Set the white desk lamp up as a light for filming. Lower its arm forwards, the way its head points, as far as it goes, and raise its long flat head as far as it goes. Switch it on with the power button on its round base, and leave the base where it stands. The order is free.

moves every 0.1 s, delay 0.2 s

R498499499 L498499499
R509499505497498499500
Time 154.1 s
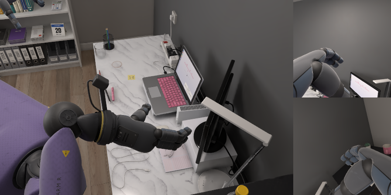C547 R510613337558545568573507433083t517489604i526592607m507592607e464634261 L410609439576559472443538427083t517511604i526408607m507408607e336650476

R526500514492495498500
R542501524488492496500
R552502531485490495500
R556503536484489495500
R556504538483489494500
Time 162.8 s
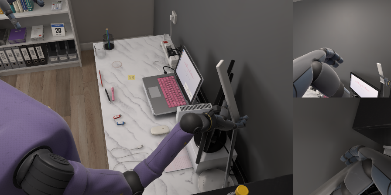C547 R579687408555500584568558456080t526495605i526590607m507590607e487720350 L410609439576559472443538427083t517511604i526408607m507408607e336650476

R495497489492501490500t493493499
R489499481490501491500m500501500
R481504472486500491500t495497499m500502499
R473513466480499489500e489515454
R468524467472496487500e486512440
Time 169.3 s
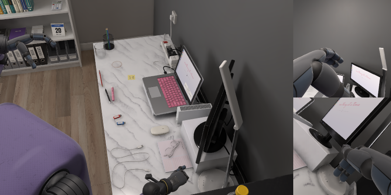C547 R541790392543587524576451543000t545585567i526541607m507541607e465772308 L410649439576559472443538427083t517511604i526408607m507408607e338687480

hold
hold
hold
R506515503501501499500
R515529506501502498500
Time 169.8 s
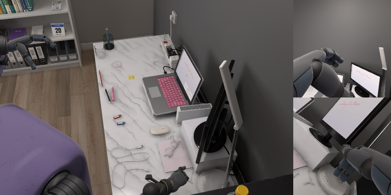C547 R542790392543587524576450542000t545585567i526541607m507541607e464773309 L410649439576559472443538427083t517511604i526408607m507408607e337687480

R523536509501502496500
R529537512501503495500
R536530517501504494500
R540520521502505494500
R538511521502504495500
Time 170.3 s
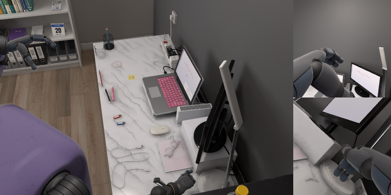C547 R556808399551583523574444538000t545585567i526541607m507541607e463777327 L410649439576559472443538427083t517511604i526408607m507408607e337687480

R532505518501502497500
R525504513500501498500
R519505508 L499499498
R511507504
R504508501
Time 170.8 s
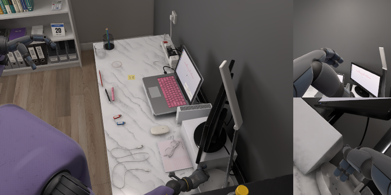C547 R572813408556580523572439534000t545585567i526541607m507541607e471774350 L410649439576559472443538427083t517511604i526408607m507408607e337687480

R500509499
R500507498
R499506498
R499504498
R499496498
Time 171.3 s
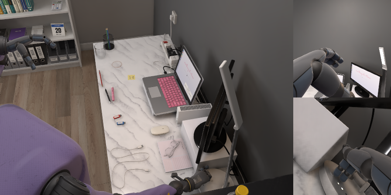C547 R574816409557579524571438533000t545585567i526541607m507541607e471771357 L409649439576559472443538427083t517511604i526408607m507408607e338687480

R499489499
R498489499
hold
hold
hold
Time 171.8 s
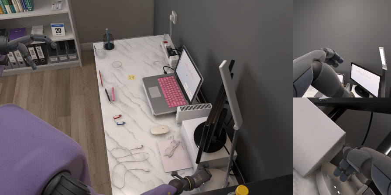C547 R573814408556580523572440534000t545585567i526541607m507541607e472773352 L410649439576559472443538427083t517511604i526408607m507408607e338687480

hold
hold
R500498499
R500498498
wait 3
R487495492e495506478
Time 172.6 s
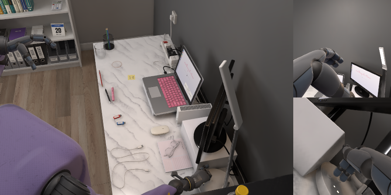C547 R573814408556580523572439534000t545585567i526541607m507541607e472773351 L410649439576559472443538427083t517511604i526408607m507408607e338687480

R473492484500499501500e486512460
R461491477500499502500e478512452
R456488475499498503500e476508449
R454483475499497504500e480503447
R456477476499496504500e485497447
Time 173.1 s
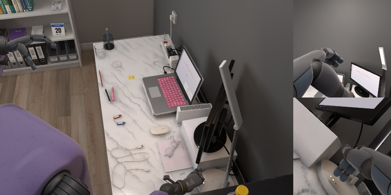C547 R559810399554581523573442535000t545585567i526541607m507541607e463778331 L410649439576559472443538427083t517511604i526408607m507408607e337687480

R459471477499496505500e490492451
R462468479499497505500e493489457
R467468482499497504500
R474472485
R485483491500499501500
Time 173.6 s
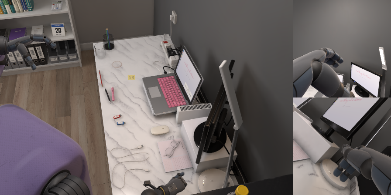C547 R537795388545586524575449541000t545585567i526541607m507541607e457773305 L410649439576559472443538427083t517511604i526408607m507408607e338687480

hold
hold
hold
hold
hold
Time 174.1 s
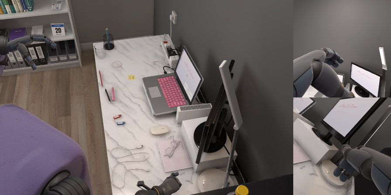C547 R533792386544586524576450542000t545585567i526541607m507541607e456772301 L410649439576559472443538427083t517511604i526408607m507408607e338687480

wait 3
Rt503497503i500503501m500503501
Rt514478517i500515504m500515504
Rt508446535i500529504m500533504
Rt479420536i500544500m500542500
Rt465425523m500537497
Ri500524496
Rt482474497i500511497m500511497
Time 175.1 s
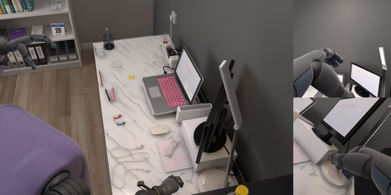C547 R533792386544586524576450542033t548527605i526576611m507576611e456772301 L410649439576559472443538427083t517511604i526408607m507408607e338687480

Rt490488497
Rt494494498
hold
hold
Rt499500500
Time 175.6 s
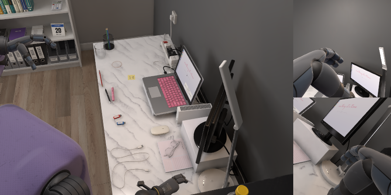C547 R533792386544586524576450542083t518489604i526592607m507592607e456772301 L410649439576559472443538427083t517511604i526408607m507408607e338687480

hold
hold
hold
hold
hold
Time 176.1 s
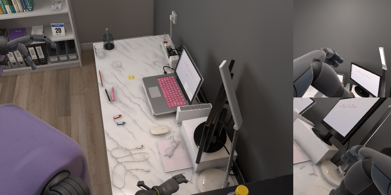C547 R533792386544586524576450542083t517489604i526592607m507592607e456772301 L410649439576559472443538427083t517511604i526408607m507408607e338687480

hold
hold
hold
hold
hold
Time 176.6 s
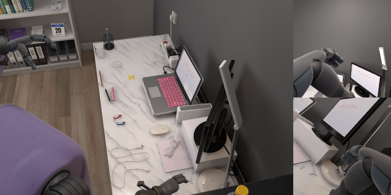C547 R533792386544586524576450542083t517489604i526592607m507592607e456772301 L410649439576559472443538427083t517511604i526408607m507408607e338687480

done
